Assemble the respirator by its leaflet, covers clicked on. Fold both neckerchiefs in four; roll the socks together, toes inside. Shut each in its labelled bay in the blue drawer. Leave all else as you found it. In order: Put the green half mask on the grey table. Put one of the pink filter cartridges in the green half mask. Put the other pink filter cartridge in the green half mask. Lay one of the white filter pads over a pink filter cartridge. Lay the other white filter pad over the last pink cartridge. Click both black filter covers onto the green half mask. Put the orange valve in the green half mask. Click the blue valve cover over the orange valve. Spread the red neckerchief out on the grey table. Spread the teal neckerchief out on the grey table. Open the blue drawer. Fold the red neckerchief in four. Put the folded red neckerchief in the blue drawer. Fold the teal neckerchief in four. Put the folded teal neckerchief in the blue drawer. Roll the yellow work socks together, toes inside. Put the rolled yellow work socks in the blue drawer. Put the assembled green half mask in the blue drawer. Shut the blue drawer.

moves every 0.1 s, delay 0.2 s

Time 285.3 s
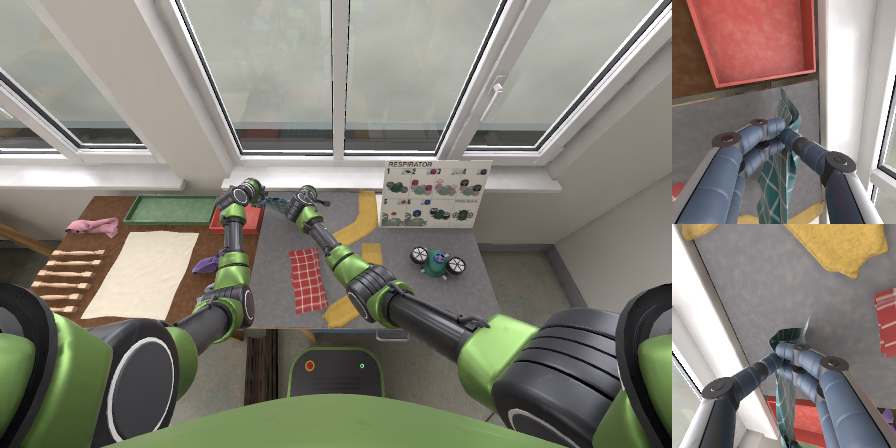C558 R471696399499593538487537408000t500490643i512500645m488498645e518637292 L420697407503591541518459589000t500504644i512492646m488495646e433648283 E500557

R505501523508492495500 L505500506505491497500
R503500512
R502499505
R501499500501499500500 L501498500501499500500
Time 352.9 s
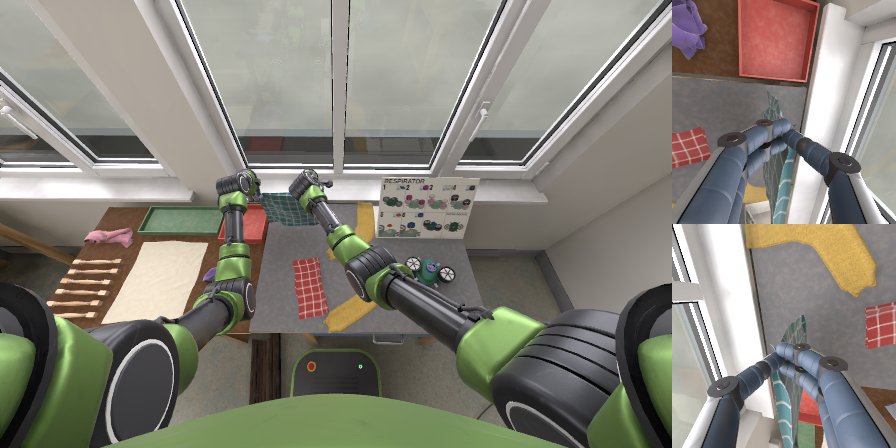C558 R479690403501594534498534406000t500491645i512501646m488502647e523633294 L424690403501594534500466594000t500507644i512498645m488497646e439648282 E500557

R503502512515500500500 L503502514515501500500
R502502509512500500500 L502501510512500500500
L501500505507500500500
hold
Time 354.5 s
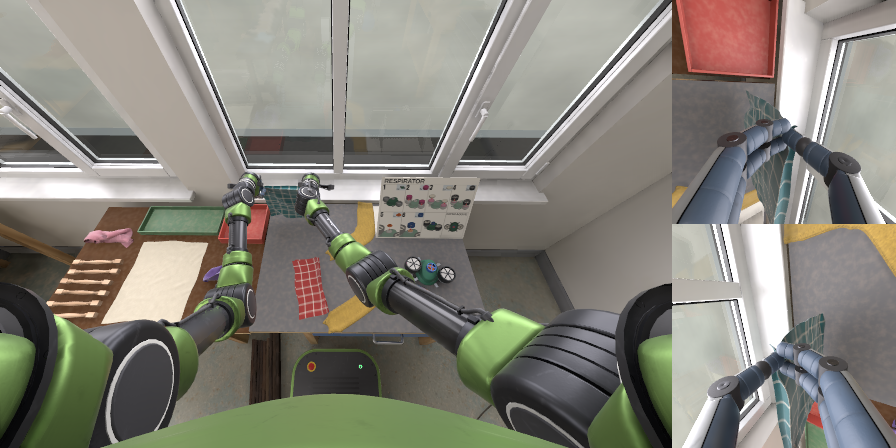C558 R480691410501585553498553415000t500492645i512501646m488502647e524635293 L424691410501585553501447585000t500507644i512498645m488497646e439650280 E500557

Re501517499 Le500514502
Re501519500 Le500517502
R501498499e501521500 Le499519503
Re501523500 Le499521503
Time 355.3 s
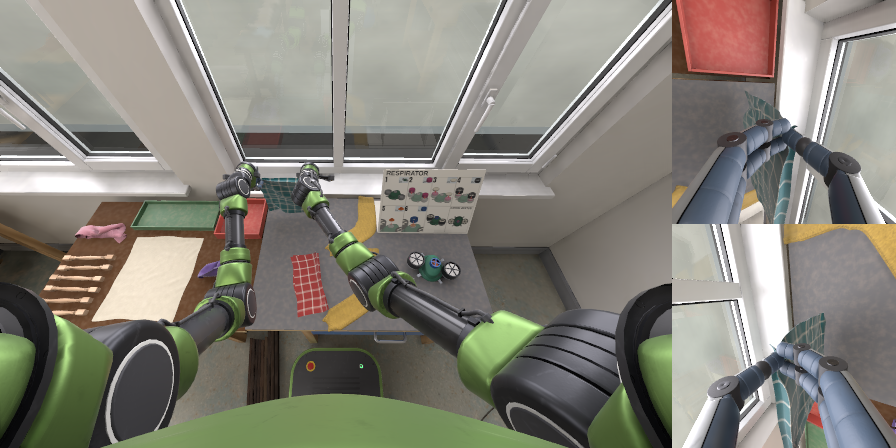C557 R477677416501585553498553415000t500492645i512501646m488502647e521636297 L422678417501585553502447585000t500507644i512498645m488497646e435649287 E500557

Re499524502 Le499523506
Re499524503 Le499523507
Re499524504 Le499523507
Re498523504 Le499523508
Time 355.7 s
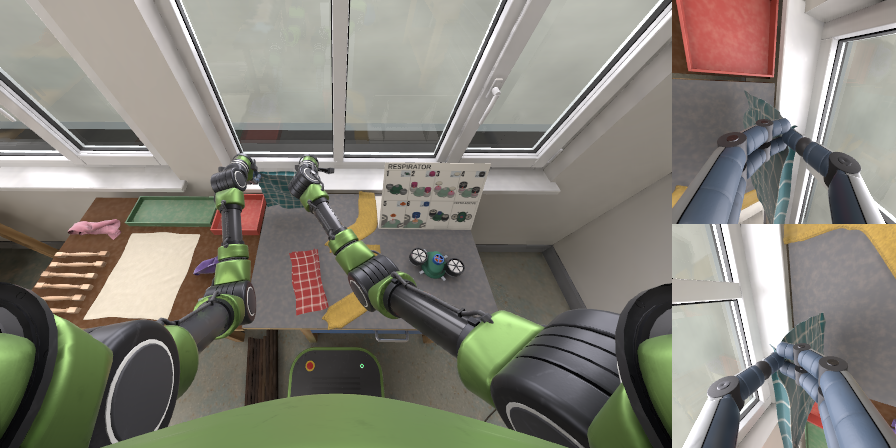C558 R478668412500585553499553415000t500492645i512501646m488502647e525635294 L423668412500585553500447585000t500507644i512498645m488497646e439647284 E500557

Re498523504 Le498522508
R501499499e498522505 Le498522508
Re498522505 Le498522509
Re497521506 Le498521509
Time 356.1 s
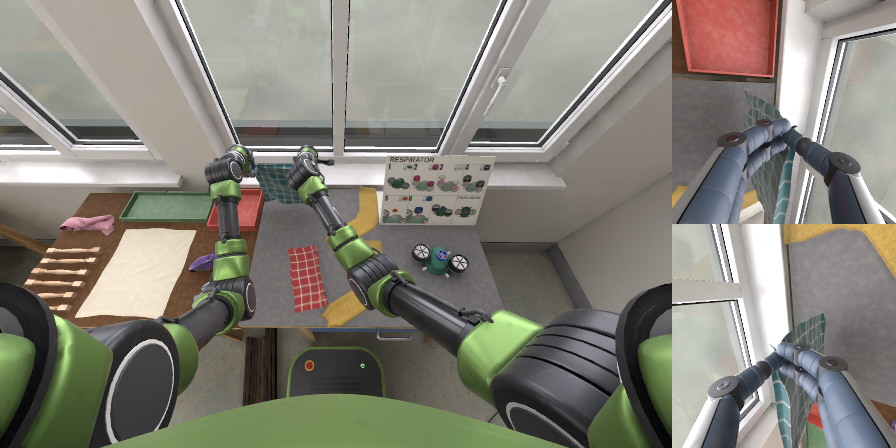C558 R481659410500585553499553415000t500492645i512501646m488502647e526635293 L426659411501585553500447585000t500507644i512498645m488497646e441647285 E500557

Re498518505 Le498519509
Re498515505 Le499515508
R501500498e498512504 L501499499e499512507
Re498510504 Le499510506
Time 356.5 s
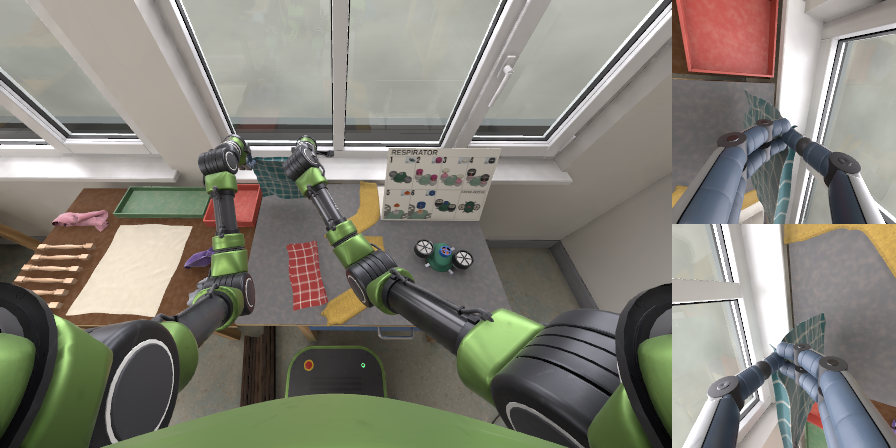C557 R478651414500585553500553415000t500492645i512501646m488502647e524634299 L423651414500585553499447585000t500507644i512498645m488497646e439645291 E500557

hold
Re499505503 Le499505504
hold
hold
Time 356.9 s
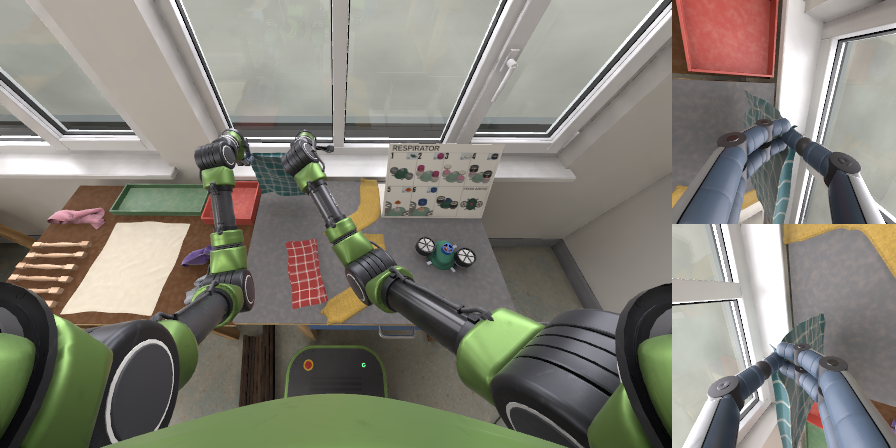C558 R478645413501585553498553415000t500492645i512501646m488502647e520631297 L422645414501585553501447585000t500507644i512498645m488497646e435643291 E500557

hold
hold
R501504497499500500500 L500504496
R501509495498499500500 L500509494499500500500
R501515492497499500500 L500515491498500500500
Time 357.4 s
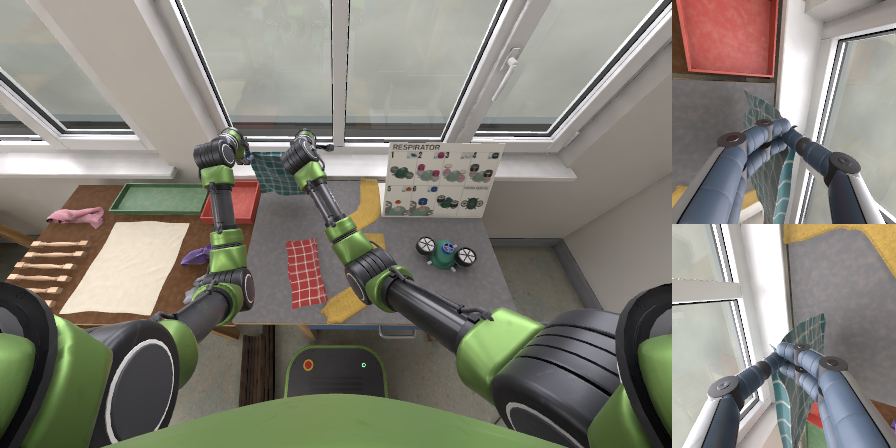C558 R478644413501585553498553415000t500492645i512501646m488502647e520631297 L422644414501585553501447585000t500507644i512498645m488497646e435642291 E500557

R501518490497500500500 L501518490497500501500
R502519486497500500500 L501519486497500501500
R501519482496500500500 L501518483496500500500
R501518480496500500500 L501518480496500500500
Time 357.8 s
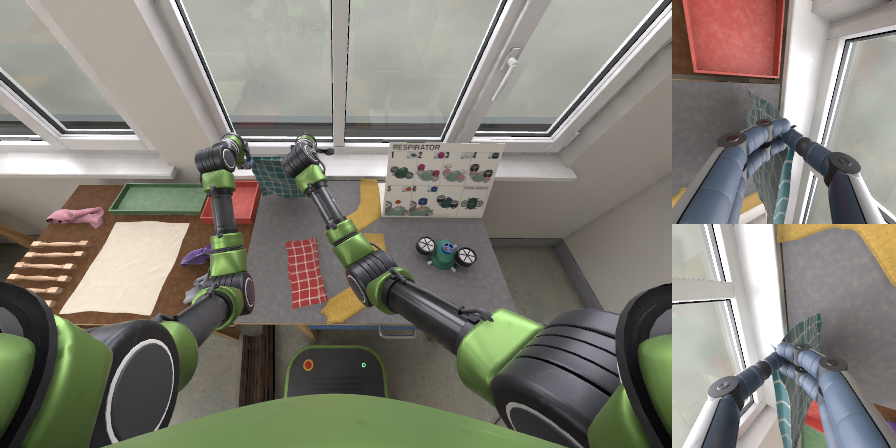C558 R478649410501586551498551414000t500492645i512501646m488502647e521632295 L422650411501586551501449586000t500507644i512498645m488497646e436644288 E500557

R501517480496500500500 L501517480496500500500
R501518479496500500500 L501518479496500500500
R501516479496500500500 L501516480496500500500
R501516479496500500500 L501516479496500500500
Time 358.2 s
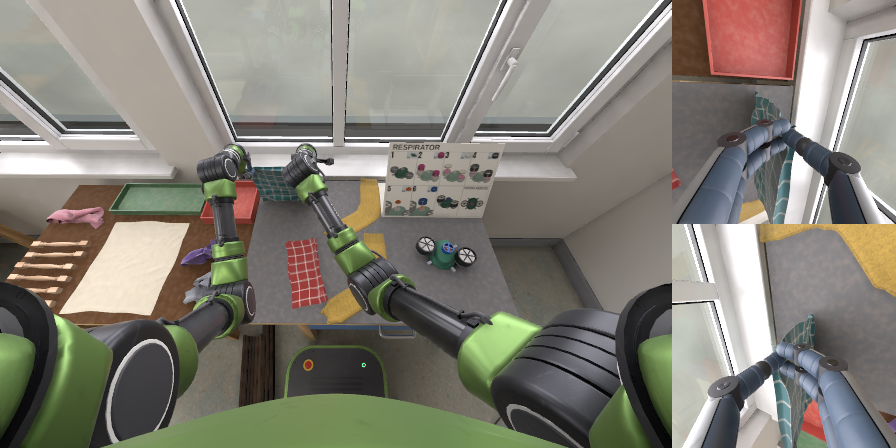C558 R478656404501589546499547411000t500492645i512501646m488502647e522636291 L422656405501588547501453588000t500507644i512498645m488497646e436647283 E500557

R501515478496500500500 L500515478496500500500
R501515478496500500500 L500515477496500500500
R501515477496500500500 L500515477496500500500
R501515478496500500500 L501515478496500500500
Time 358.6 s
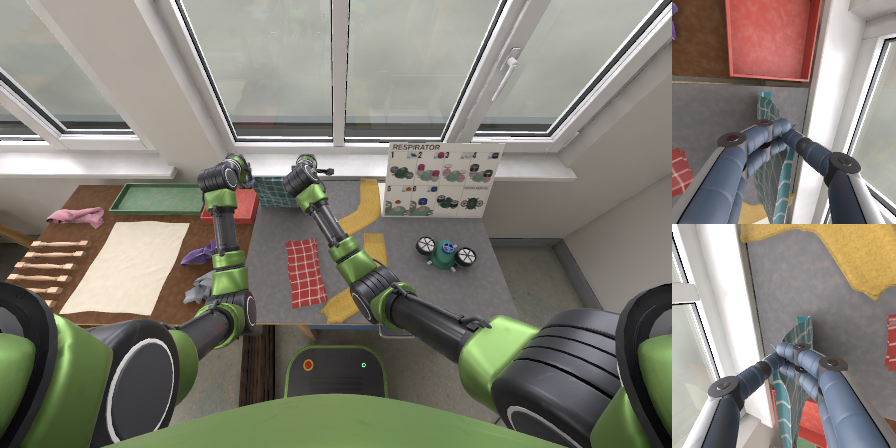C558 R477662397501591542499542409000t500492645i512501646m488502647e524639287 L422662398501590543501457590000t500507644i512498645m488497646e437649278 E500557

R501515477496500500500 L501514478497500500500
R501515478497500501500 L501515478496500500500
R501515477496500501500 L500515478496500501500
R501515478496500500500 L500515478496500501500
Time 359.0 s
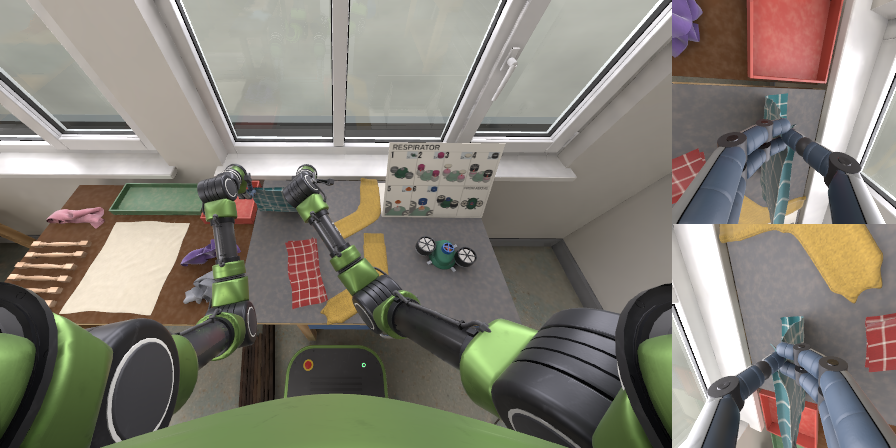C558 R477667390501592538499538408000t500492645i512501646m488502647e526642282 L422667391501592539501461592000t500507644i512498645m488497646e438651272 E500557

R501515478496500500500 L500515477496500500500
R501515478496500500500 L501514477496500500500
R501515477496500500500 L501514478496500500500
R500514477496500500500 L501515478496500500500
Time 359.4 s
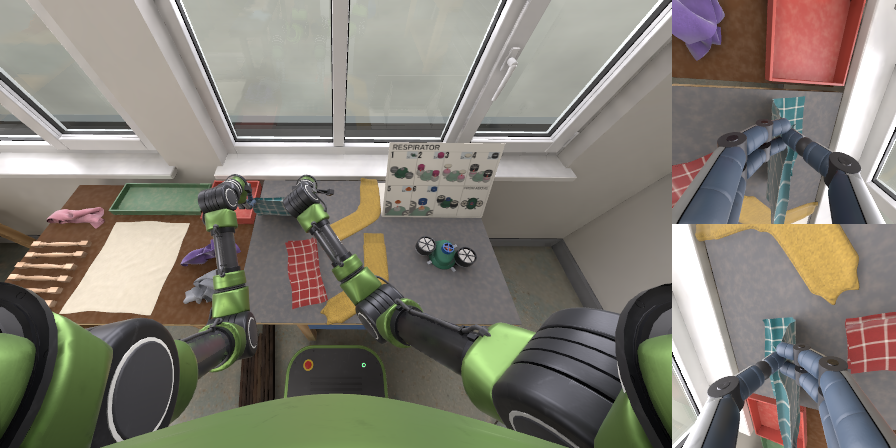C558 R477672382500594534498534406000t500492645i512501646m488502647e527645278 L421673383501594535502465594000t500507644i512498645m488497646e439653266 E500557

R500514478497500500500 L501515478497500500500
R501514480497500500500 L501514479497500500500
R501512482497500500500 L500512481497500500500
R501510485497500500500 L500509485
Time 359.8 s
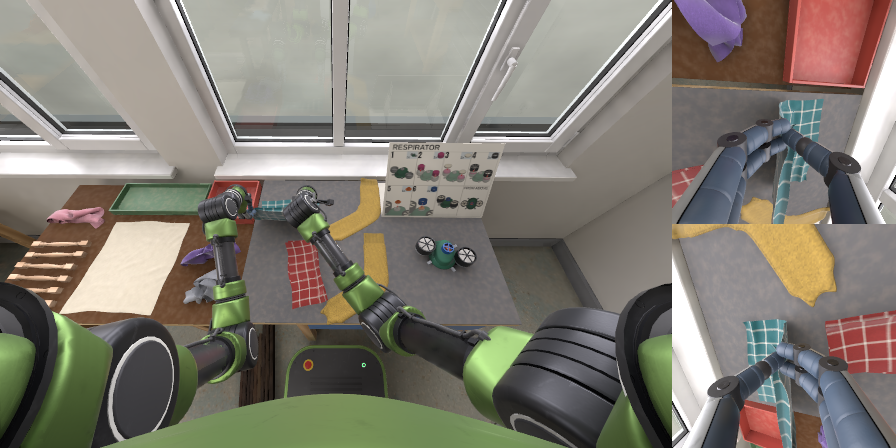C558 R477678374500595530499530405000t500492645i512501646m488502647e529647274 L422679375501595530502470595000t500507644i512498645m488497646e440654260 E500557

R501507488 L500507489498500500500
L501504493
R501502496
hold
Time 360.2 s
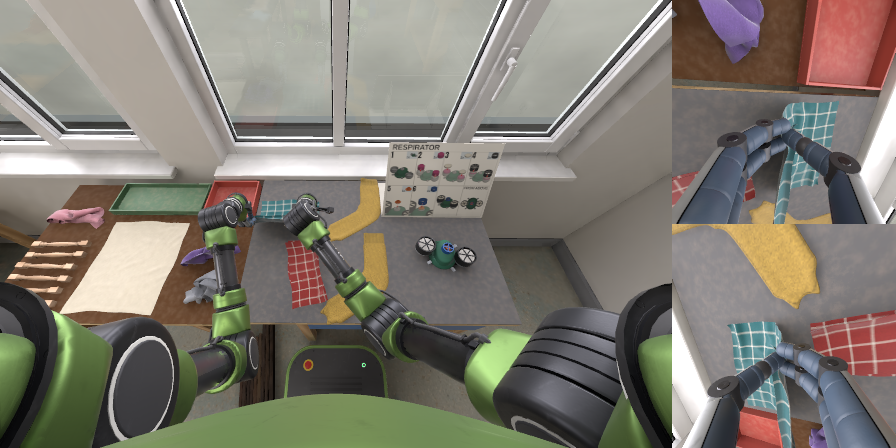C558 R477681370500596528499528404000t500492645i512501646m488502647e530648272 L421681371501596528501472596000t500507644i512498645m488497646e440655257 E500557

hold
hold
R501500496 L501500495
R501501492500501500500 L501500492500501501500
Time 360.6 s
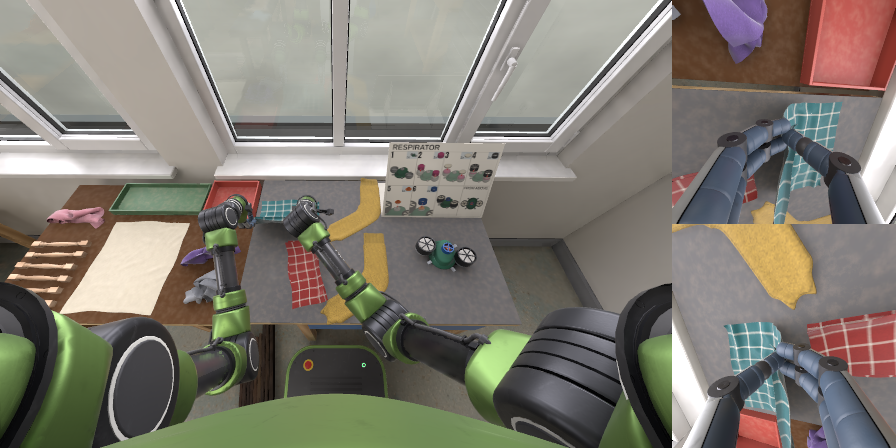C558 R477682370500596527499527404000t500492645i512501646m488502647e530648271 L421682371501596528501472596000t500507644i512498645m488497646e440655257 E500557

R501502486 L501501487
R501502483 L500502483
R500503481 L500503481
R500504481 L500503481
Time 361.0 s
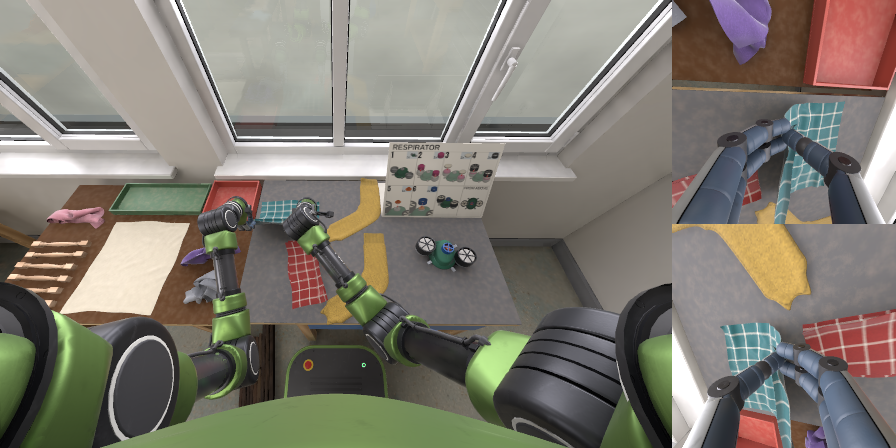C558 R477682366501596527498527404000t500492645i512501646m488502647e531649269 L421682367500596527502473596000t500507644i512498645m488497646e441655254 E500557

R500503484 L501503484
R501502488 L501502488
hold
hold
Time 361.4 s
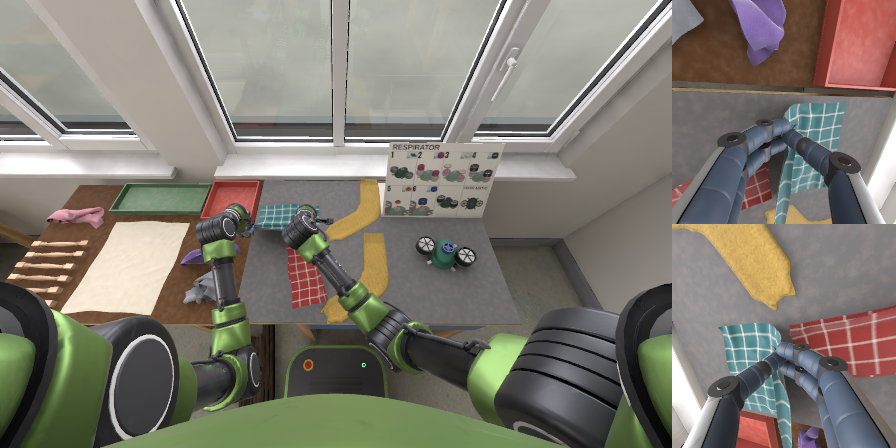C558 R477684361501596527498527404000t500492645i512501646m488502647e533651266 L421684362500596528503472596000t500507644i512498645m488497646e442656249 E500557

hold
hold
R501499502 L500499502
R501498506499499500500 L501498506499499499500
R501497511 L501497511498499499500
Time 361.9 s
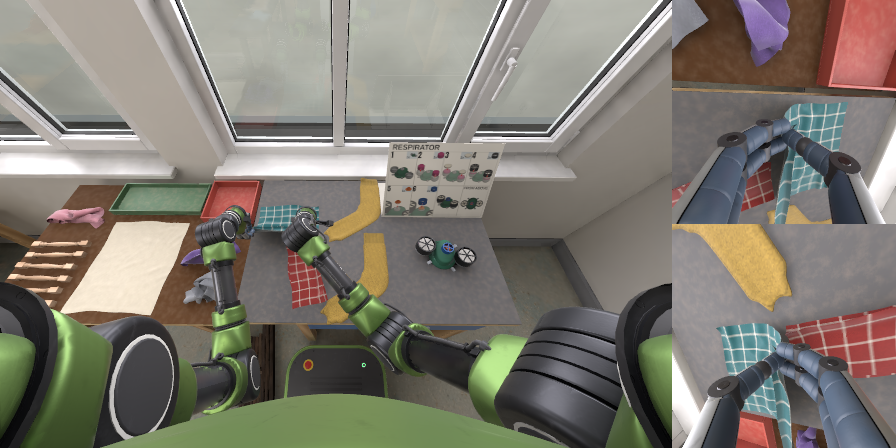C558 R477684361501596527498527404000t500492645i512501646m488502647e533651265 L421684362500596527503473596000t500507644i512498645m488497646e442656248 E500557

R501497514498500500500 L501496514
R501497516497500500500 L501496516498500500500
R501496518 L501496517498500500500
R501497518497500501500 L501498518497500500500
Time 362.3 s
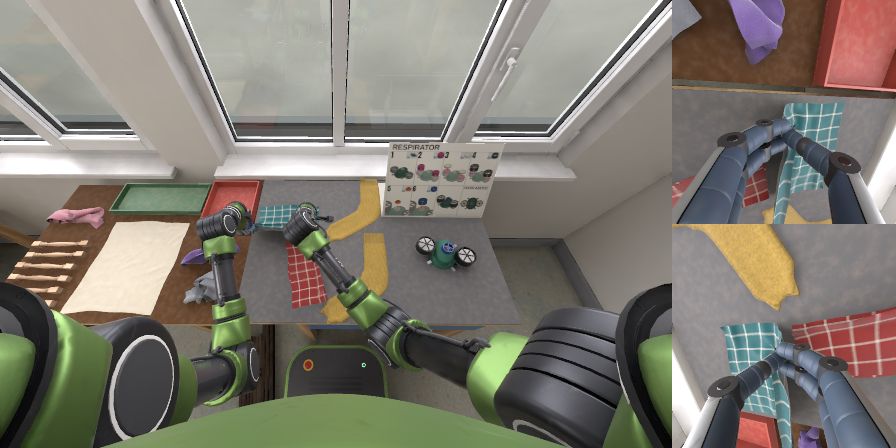C558 R477683366501597525498525403000t500492645i512501646m488502647e531649269 L421683367501597525502475597000t500507644i512498645m488497646e441655254 E500557

R501500518 L501499518497500501500
R501502518497500500500 L501501518497500501500
R501503518 L501503518497500500500
R501504517497500500500 L501504518
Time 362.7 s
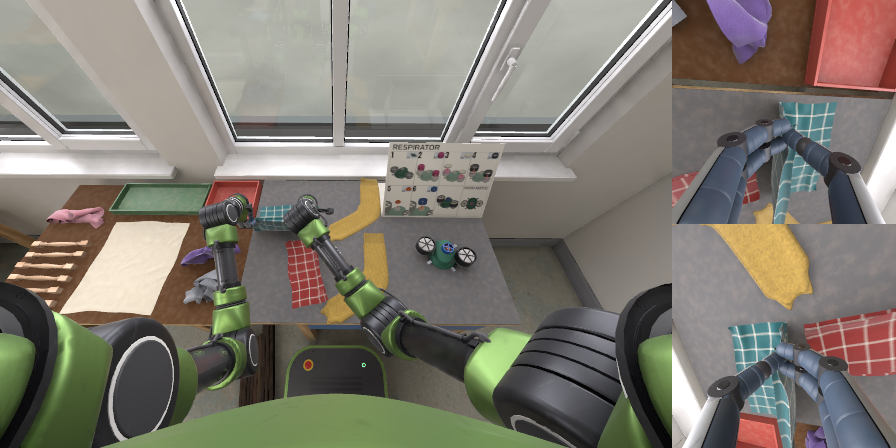C558 R477683372500598521498521402000t500492645i512501646m488501647e529647275 L421683373500598521502479598000t500507644i512498645m488497646e440654261 E500557

R501506516 L501506516498500500500
R501508515497500500500 L501508515498500500500
R501509515 L501509515497500500500
R502510515497500500500 L501509515497500500500
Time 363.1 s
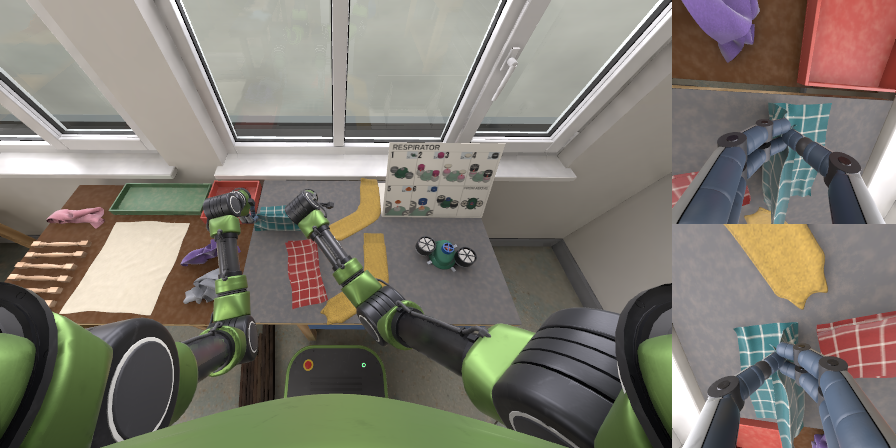C558 R477685377500598519498519402000t500492645i512501646m488501647e527644280 L422685378501598519502481598000t500507644i512498645m488497646e439653268 E500557

R501510515 L501509515
R501510515497500501500 L501510514498500501500
R501511514 L501511514498500501500
R501512513497500501500 L501512513497500500500
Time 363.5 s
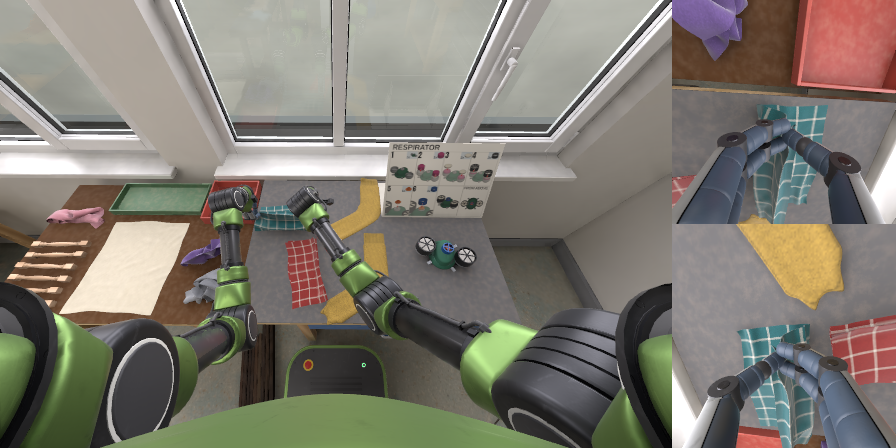C558 R477689383500599515498515401000t500492645i512501646m488501647e525641285 L422689383501599516502484599000t500507644i512498645m488497646e438651273 E500557

R501512513498500500500 L501512514497500500500
R501512513497500500500 L501512513497500500500
R501512513 L501512513
R501512512497500500500 L501512512498500500500
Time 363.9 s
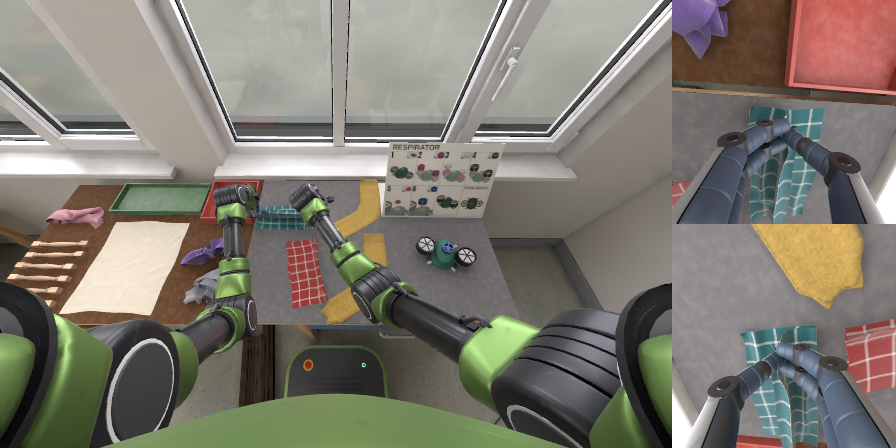C558 R477694388500599511498511401000t500492645i512501646m488501647e523637290 L422694389501599511502489599000t500507644i512498645m488497646e437649279 E500557

R501512512 L501512512498500500500
R501511511498500500500 L501511511497500500500
R501510510498500500500 L500509510
R501508508 L500508508498500500500
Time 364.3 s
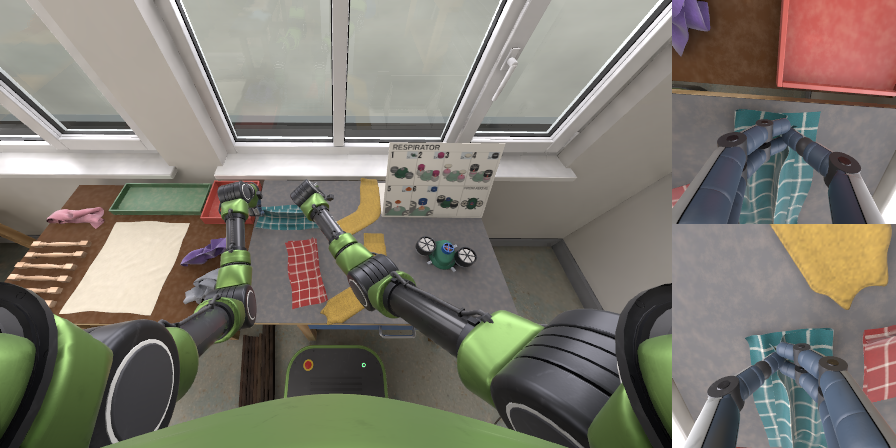C558 R477698392500600509498509400000t500492645i512501646m488501647e521632296 L422698393501600509502491600000t500507644i512498645m488497646e436646285 E500557

R501506505499500501500 L501505506
R502503502 L501503503
hold
R501499500500500500500
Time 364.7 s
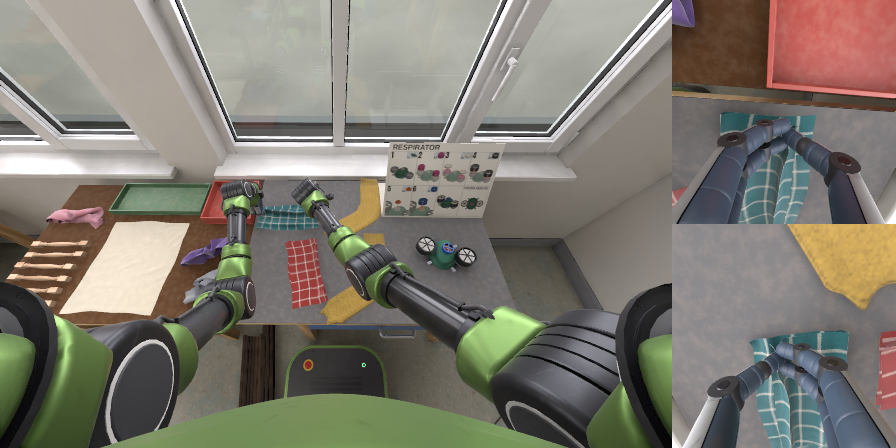C558 R477701394500600507498507400000t500492645i512501646m488501647e520629299 L422701395501600507502493600000t500507644i512498645m488497646e436644288 E500557

hold
hold
hold
R502502501503500500500t500519490i500488493m500485492 L501502500503500501500t500485492i500510494m500513493
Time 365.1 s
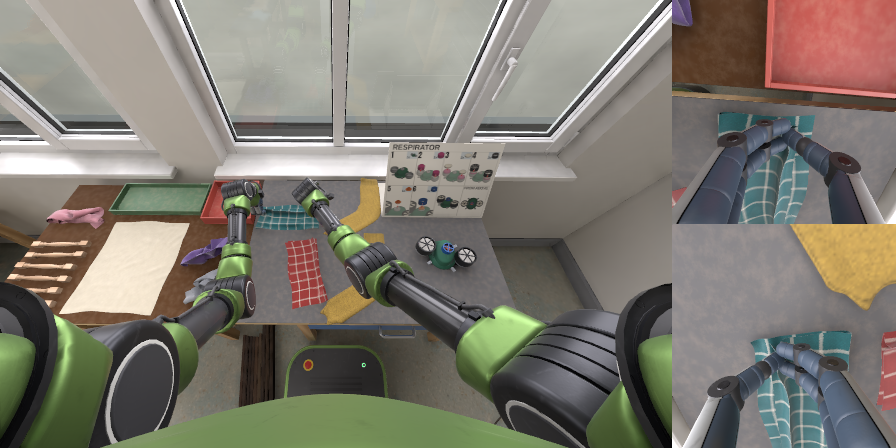C558 R477701394500600507498507400000t500492645i512501646m488501647e520628300 L422701395501600507502493600000t500507644i512498645m488497646e436644288 E500557

R502504503506500500500t500507495i500500497m500498496 L501504500506500501500t500495497i500500498m500502497
R502505503508500500500t500494499i500513500m500512499 L502505501508500501500t500508501i500488501m500489500
R502504504509500500500t500489501i500517501m500516500 L501503502509500501500t500513502i500484502m500486501
R501502504508500500500t500486502i500517502m500517501 L501502504508500500500t500515502i500484501m500485501
